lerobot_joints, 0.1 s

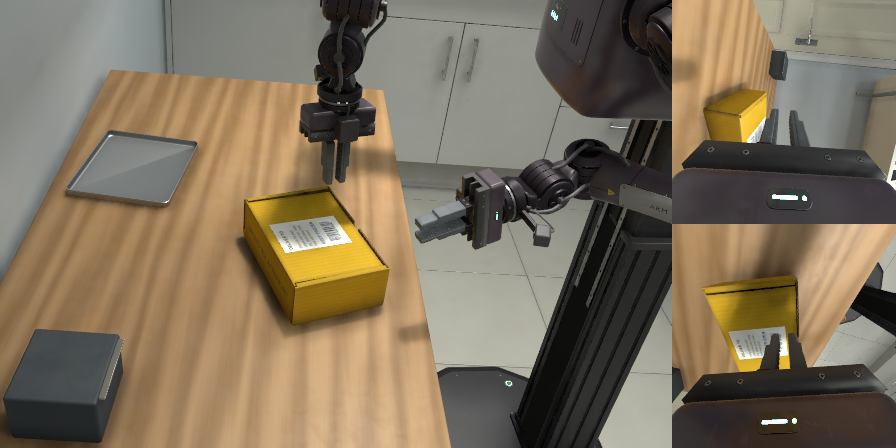R joints 94 13 -107 89 -69 7 59, 463 14 149, -2 10 -99, -95 -30 -1, 12. L joints -38 21 -48 126 68 5 -92, 348 180 164, 94 29 -19, 18 5 98, 15. Torso joints 846. Base. Camera 630 1021 784, -14 -80 -58, -99 11 10
{"right_j1.pos": 93.7, "right_j2.pos": 12.9, "right_j3.pos": -107.1, "right_j4.pos": 88.7, "right_j5.pos": -68.5, "right_j6.pos": 6.6, "right_j7.pos": 58.9, "right_grip.pos": 11, "left_j1.pos": -37.6, "left_j2.pos": 21.4, "left_j3.pos": -48.2, "left_j4.pos": 126.3, "left_j5.pos": 67.7, "left_j6.pos": 4.9, "left_j7.pos": -92.3, "left_grip.pos": 14, "t1.pos": 845.9, "forward.pos": 0.0, "left.pos": 0.0, "turn_left.pos": 0.0}

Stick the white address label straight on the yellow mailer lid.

{"right_j1.pos": 95.6, "right_j2.pos": 21.9, "right_j3.pos": -106.7, "right_j4.pos": 94.9, "right_j5.pos": -69.6, "right_j6.pos": 7.2, "right_j7.pos": 55.7, "right_grip.pos": 41, "left_j1.pos": -37.6, "left_j2.pos": 21.3, "left_j3.pos": -48.2, "left_j4.pos": 126.2, "left_j5.pos": 67.7, "left_j6.pos": 4.8, "left_j7.pos": -92.3, "left_grip.pos": 14, "t1.pos": 845.9, "forward.pos": -0.1, "left.pos": 0.0, "turn_left.pos": 0.0}
